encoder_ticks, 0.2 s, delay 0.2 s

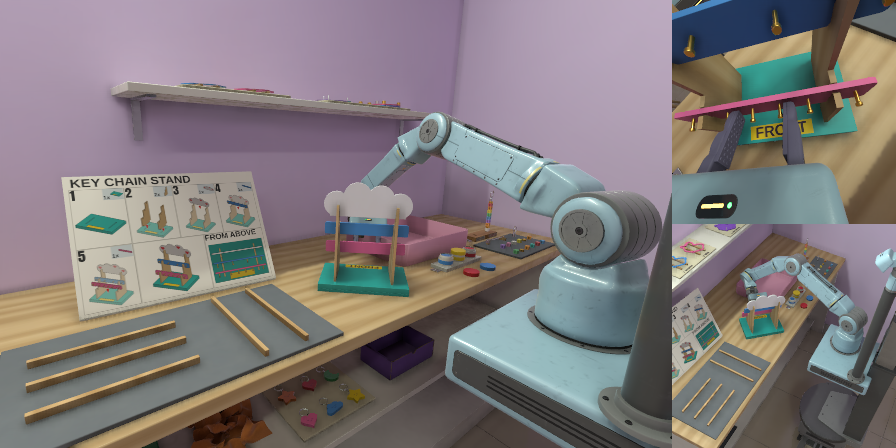R joints 14 66 14 68 -17 117 -6, 583 38 869, -62 60 -51, 70 72 1, 47. Torso joints 509. Base. Camera -99 691 1151, 74 -62 -24, -64 -77 3
2207,2793,2209,2825,1860,3378,1983,47,509,0,0,2048

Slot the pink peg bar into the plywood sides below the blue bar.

2217,2807,2219,2757,1804,3461,1959,47,509,0,0,2048
